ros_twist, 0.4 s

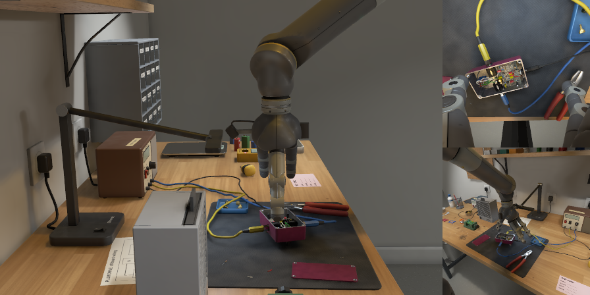R 387 487 945, -1 -2 -100, 65 -76 1, 152, tips 0 -92 176, 30 124 157, 0 89 178, -30 122 159. Camera -304 1285 1289, 71 -66 -22, -68 -73 -2

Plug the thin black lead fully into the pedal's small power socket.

twist: {linear: {x: -0.014, y: 0.012, z: -0.014}, angular: {x: 0.07, y: 0.04, z: 0.63}}
gripper: {position: 0.152}
thumb: {thumb_x: 0.000, thumb_y: 0.000, thumb_z: 0.000}
index: {index_x: 0.000, index_y: 0.000, index_z: 0.000}
middle: {middle_x: 0.000, middle_y: 0.000, middle_z: 0.000}
ring: {ring_x: 0.000, ring_y: 0.000, ring_z: 0.000}
